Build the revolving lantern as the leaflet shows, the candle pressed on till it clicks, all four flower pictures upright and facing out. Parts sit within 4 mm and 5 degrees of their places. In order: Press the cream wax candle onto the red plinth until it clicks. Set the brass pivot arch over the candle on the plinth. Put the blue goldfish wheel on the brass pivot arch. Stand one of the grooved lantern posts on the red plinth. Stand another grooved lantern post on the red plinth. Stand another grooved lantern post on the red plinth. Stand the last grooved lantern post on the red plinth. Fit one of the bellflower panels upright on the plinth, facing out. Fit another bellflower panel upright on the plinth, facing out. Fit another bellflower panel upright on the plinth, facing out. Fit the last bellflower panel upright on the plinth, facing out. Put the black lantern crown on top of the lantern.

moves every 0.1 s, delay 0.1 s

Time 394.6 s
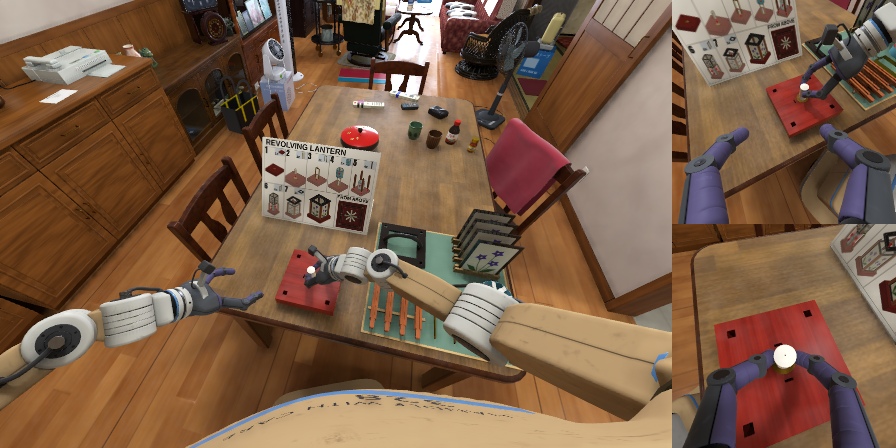C552 R481671340448578535554498584016t500484645i500517646e557596278 L444641315544568559580499441083t500550646i500451647e380586229 E491551

R502489499
hold
hold
hold
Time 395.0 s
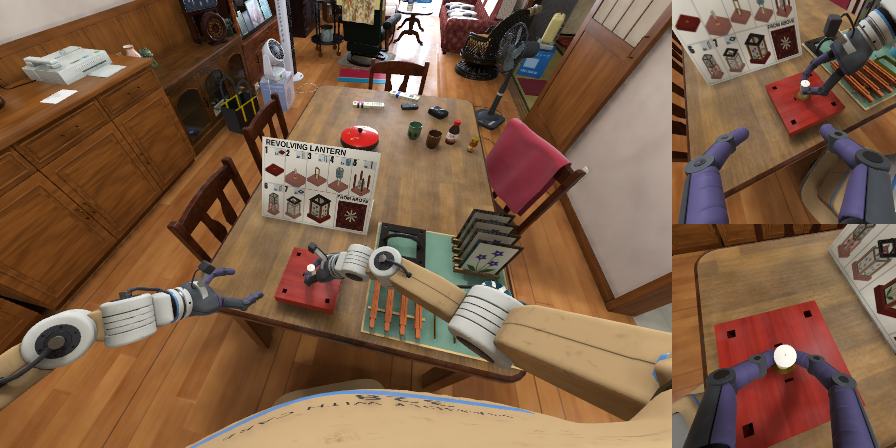C552 R481669340448578535554498584016t500484645i500517646e558597277 L443641315544568559580499441083t500550646i500451647e380586229 E491551

hold
hold
R500495499
hold
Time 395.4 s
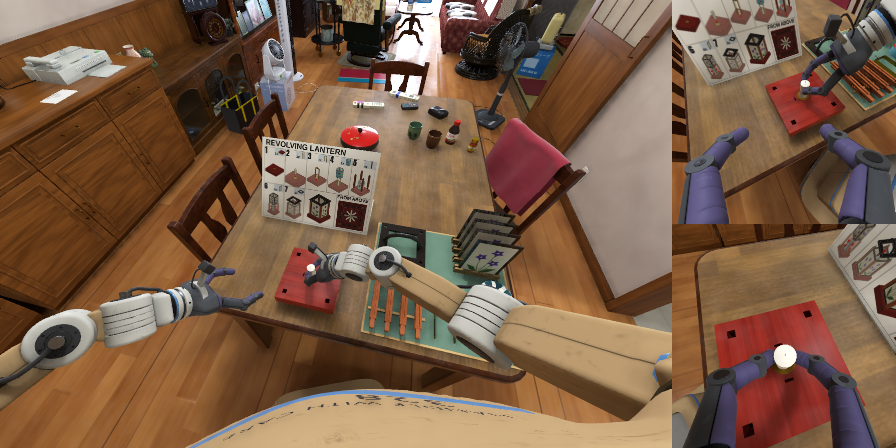C552 R481669340448578535554498584016t500484645i500517646e558597278 L443641315544568559580499441083t500550646i500451647e380586229 E491551

hold
hold
R502497499
R502499499
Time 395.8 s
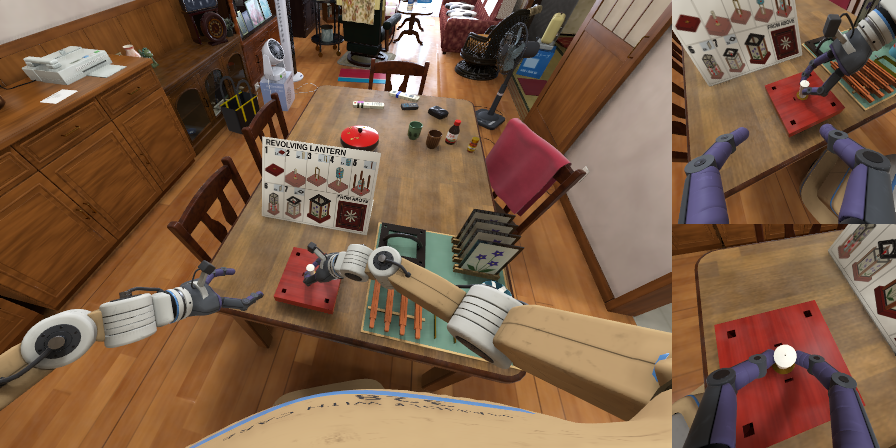C552 R481669340448578535554498584016t500484645i500517646e558597278 L444641315544568559580499441083t500550646i500451647e380586229 E491551

R501501499
R502503499
R502504499
R502505498
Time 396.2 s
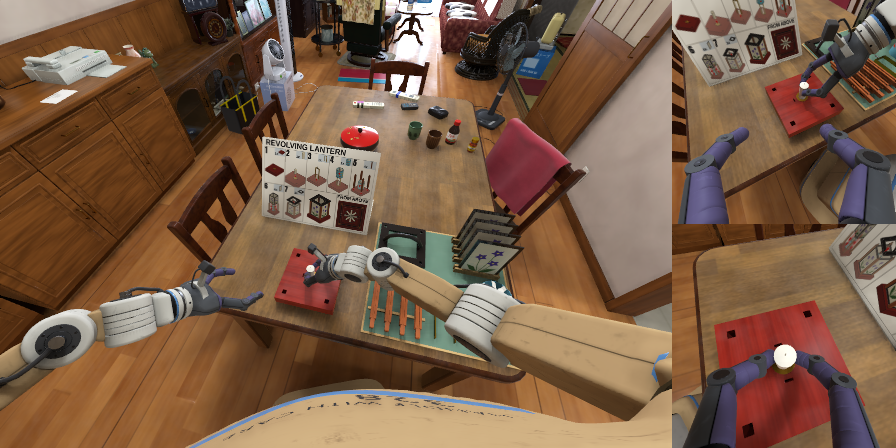C552 R481671341448578535554498584016t500484645i500517646e556596278 L444641315544568559580499441083t500550646i500451647e380586229 E491551

R501503498
R501501499
R501499499
R502498499
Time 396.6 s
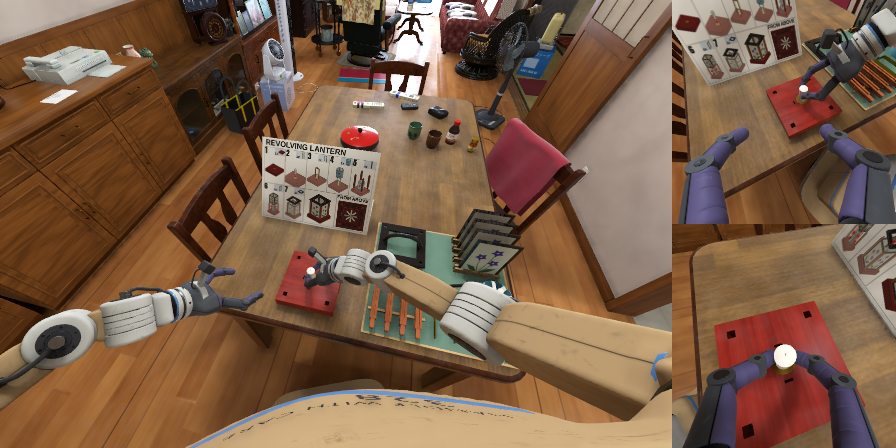C552 R481674341448578535554498584016t500484645i500517646e554595278 L444641315544568559580499441083t500550646i500451647e380586229 E491551

hold
hold
R502500499t500515494i500477490
R502499499t500500501i500499500
R503495498t500498500i500502500
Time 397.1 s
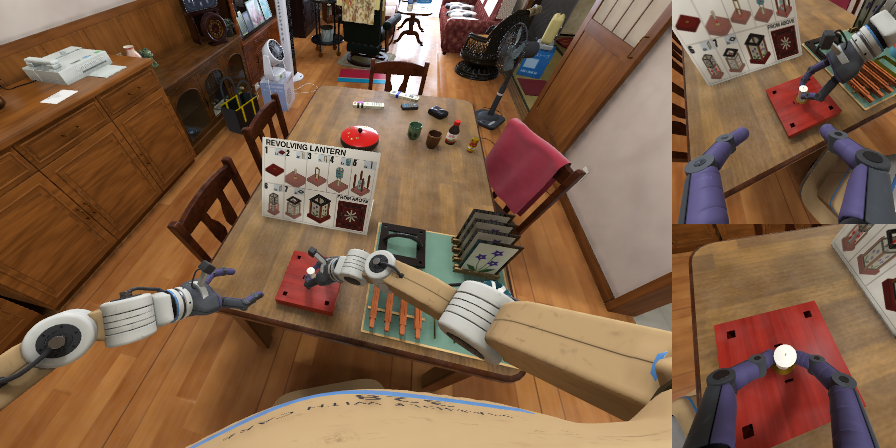C552 R481674341448577535554498584018t500483646i500517646e554595279 L443641316544568559580500441083t500550646i500451647e380586229 E491551

R504491497t500496500i500504500
R509485495500502500500t500490499i500510499
R516481492500504500500t500475500i500522500
R525480490500507500500t500471500i500528500e531511485
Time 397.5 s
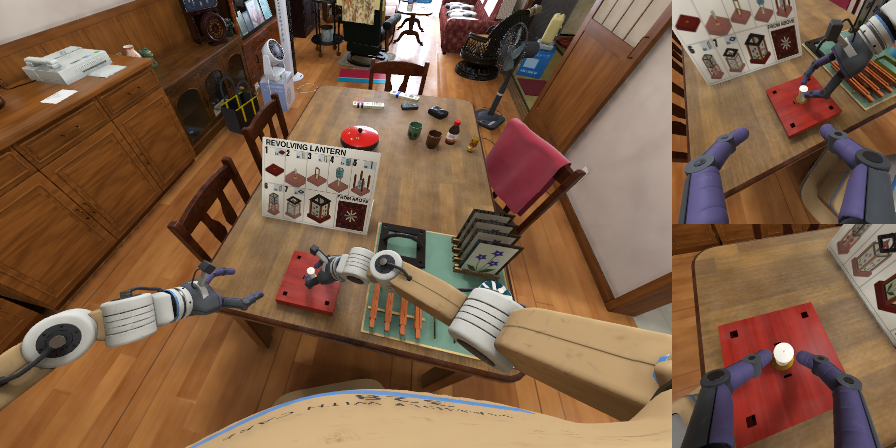C552 R484668339449578537556498583042t500470646i500528646e561599275 L444641316544568559580499441083t500550646i500451647e380586229 E491551

R534482487499510500500
R543489484499513500500t500491500i500512500
R549496483500516500500
R553501482500519500500
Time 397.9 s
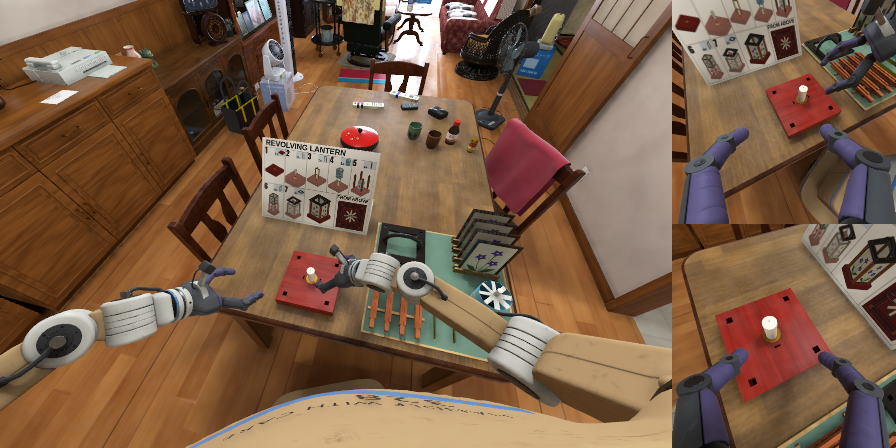C552 R501664334456578545570498571084t500449646i500549647e577604264 L443641316544568559580499441083t500550646i500451647e380586229 E491551

R555504482500520500500e534504468
R556506483500520500500e532500470
R557507482499521500500e529498470
R556508482500521500500e525496471
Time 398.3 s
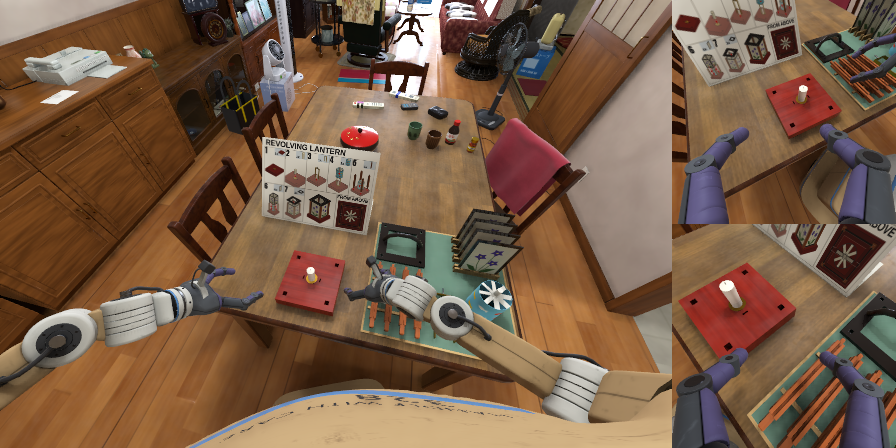C552 R524665328470578555588499548084t500449646i500550647e590604251 L443641316544568559580499441083t500550646i500451647e379586229 E491551

R556509482500521500500
R556509483500521499500
R556510483500521499500
R556512482500521499500
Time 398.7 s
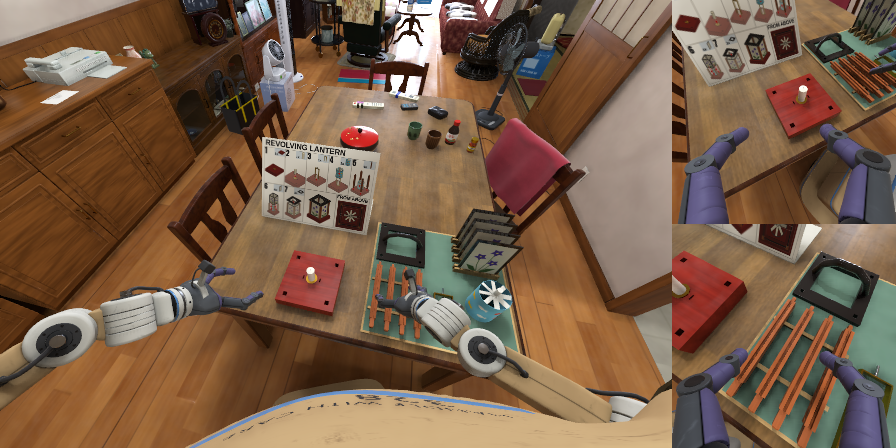C552 R547669321487578561598500520084t500449646i500550647e599602239 L443641316544568559580499441083t500550646i500451647e379586230 E491551

R554514483500520500500e511493481
R552516484500520500500e508495485
R547517485500519499500
R537516488500516499500
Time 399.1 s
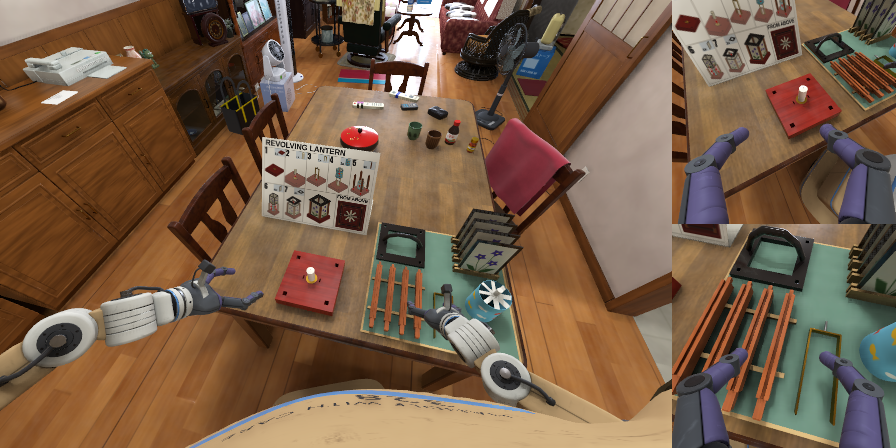C552 R569676315505579562600500492084t500449646i500550647e602599232 L443641316544568559580499441083t500550646i500451647e379586230 E491551

R528514491500512500500
R519511494500508500500
R512507495500505499500
R505503497
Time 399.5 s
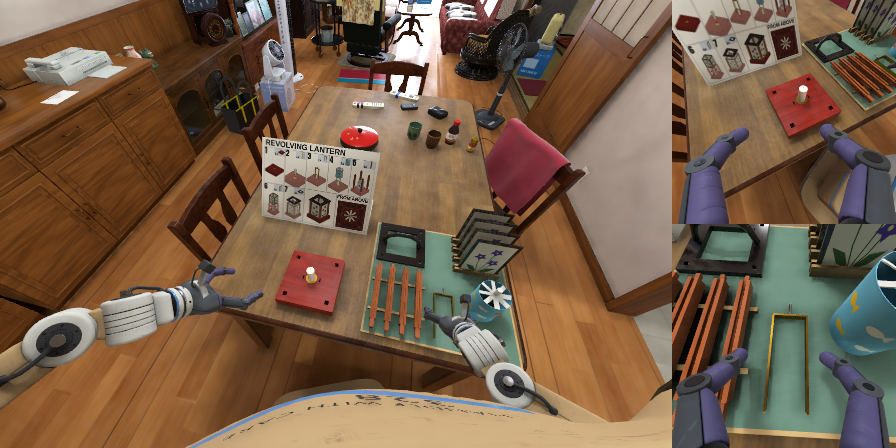C552 R578681313513579560598500479084t500449646i500550647e601600229 L443641316544568559580500441083t500550646i500451647e379586230 E491551

R501500498500501500500
hold
hold
R501504502t500507500i500495500
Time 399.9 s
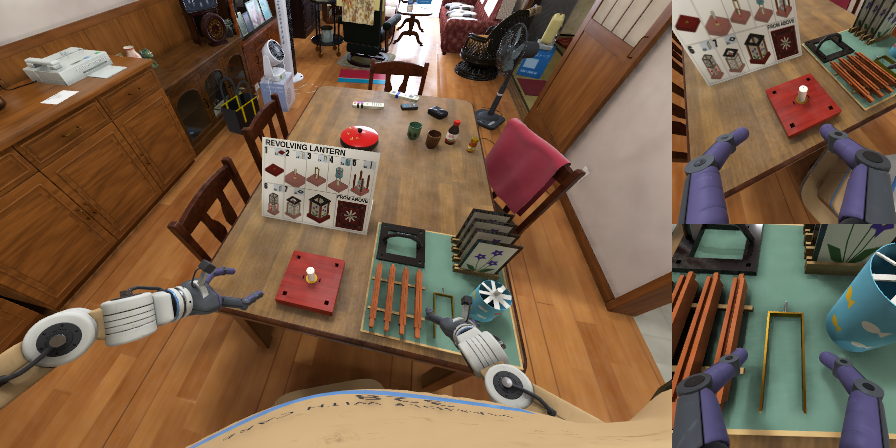C552 R579681312513579560598500478084t500449646i500550647e601600229 L443641316544568559580500441083t500550646i500451647e379586230 E491551

R502509504
R502512505500501500500t500505500i500495500
R502512505t500501500i500495500
R501509503i500495500
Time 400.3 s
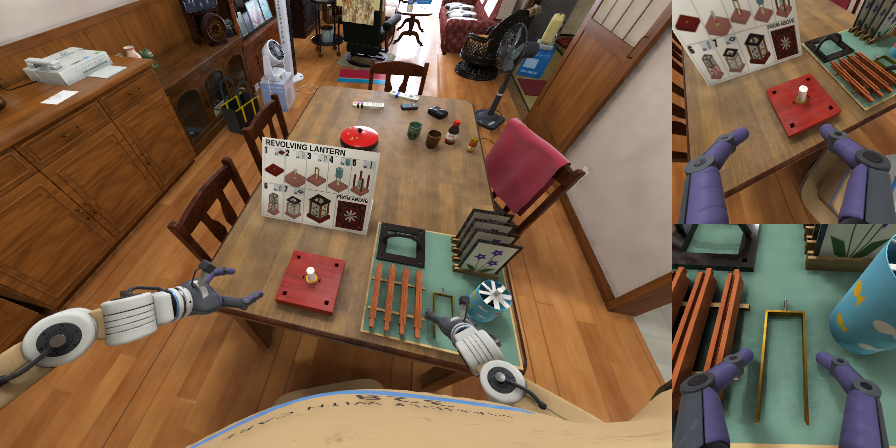C552 R579686315514579560597500477072t500456646i500544647e598602232 L443641316544568559581500441083t500550646i500451647e379586230 E491551

R501506502t500501500i500495500
Rt500504500i500495500
Rt500505500i500495500
Rt500505500i500495500
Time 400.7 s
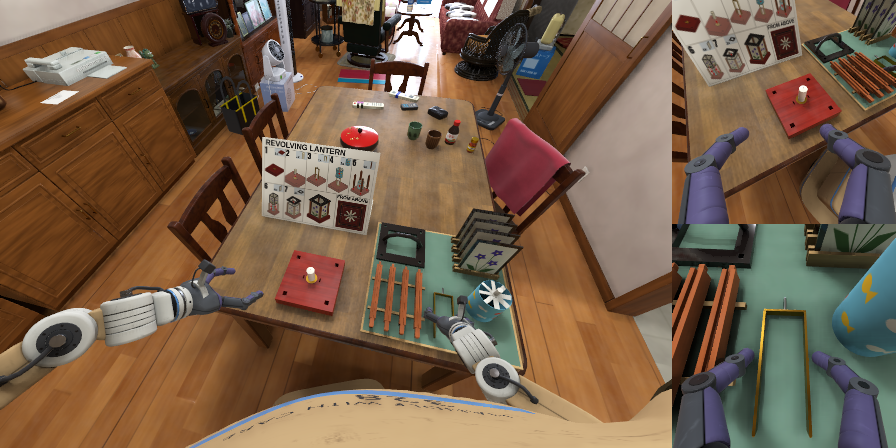C552 R580688316514579560597500477065t500459646i500540646e597602233 L443641316544568559580500441083t500550646i500451647e379586230 E491551

Rt500505500i500495500
Rt500505500i500495500
Rt500505500i500495500
Rt500505500i500495500
Rt500505500i500500501
Rt500501500i500499500
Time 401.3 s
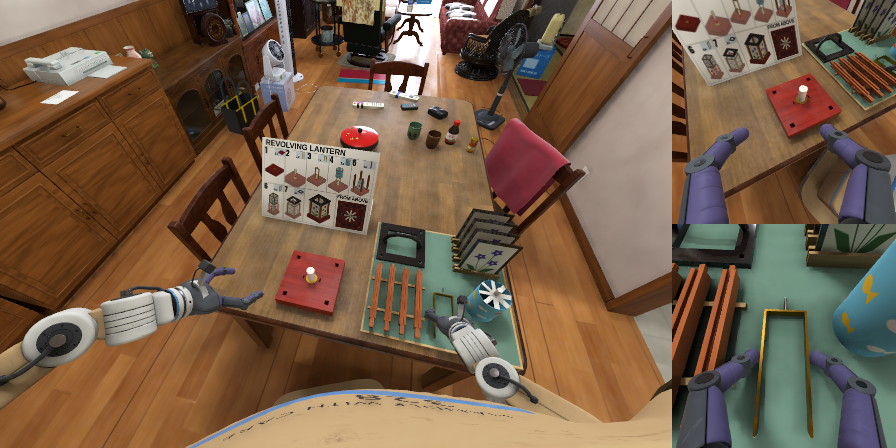C552 R580688316514579560597500477055t500466646i500538647e597602233 L443641316544568559580500441083t500550646i500451647e379586230 E491551

Rt500511498i500482497
R501501499t500523493i500464489
Rt500532488i500453481
R501500499i500455481
R500495499500499500500t500532488i500454481
R498487499501498500500e509495499
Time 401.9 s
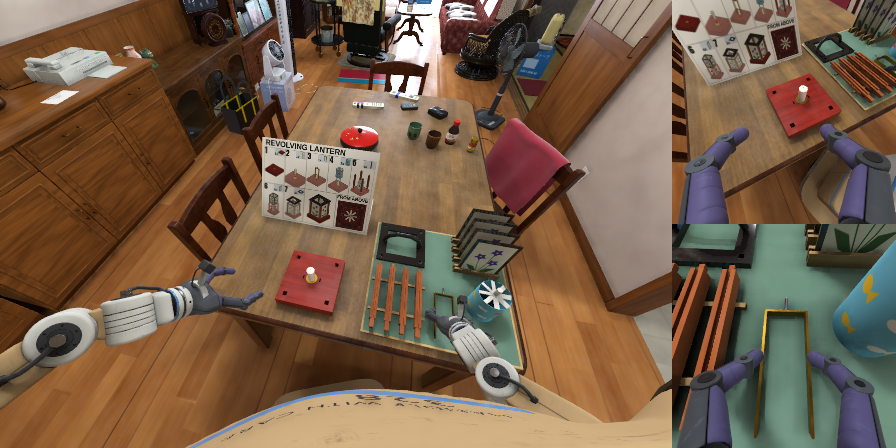C552 R580688315514579560598500478050t500468645i500535646e597602233 L443641316544568559580499441083t500550646i500451647e379586230 E491551

R494476500504495501500
R488468500507491502500
R481465500512486502500 L504497498500502500500
R475464501516481503500 L509495498501505499500
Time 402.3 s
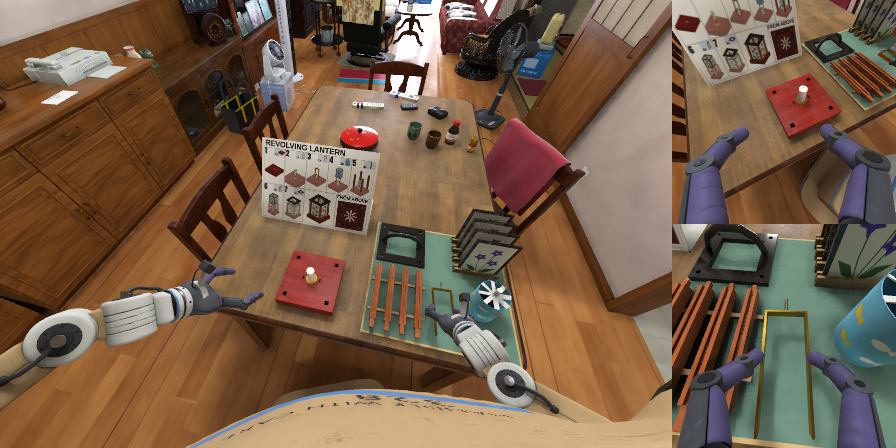C552 R574676316504573569600503491050t500468645i500535646e604598229 L444641316545568558580499440083t500550646i500451647e379586230 E491551

R471464499519478504500 L518491498501509497500
R469465497519477505500 L526487497502514496500
R469468495519477506500e518488502 L536484495503520495500
R469470494519477506500 L543481493503524495500
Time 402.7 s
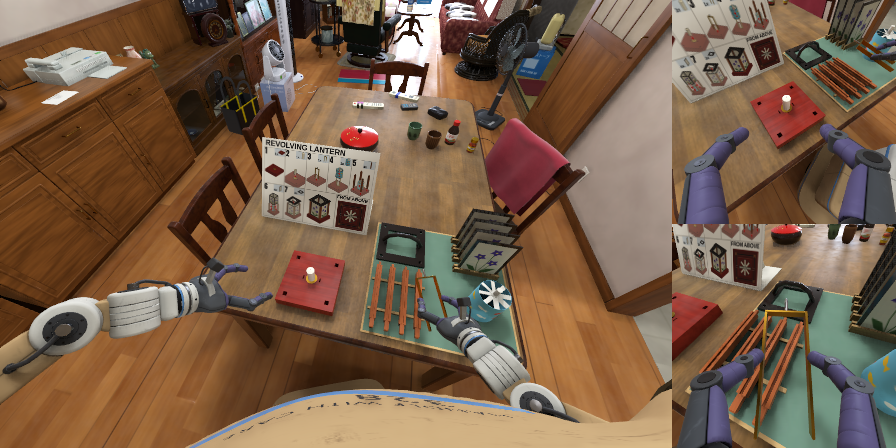C552 R561661316475551582597508525050t500468645i500535646e612592228 L455636315559563550566498425083t500550646i500450647e381586235 E491551

R469472491518477507500 L547480491503527494500
R470474489518477507500 L550480490504529493500
R471476486518477508500 L551482488505530493500
R472479485518477509500 L550483487505530493500
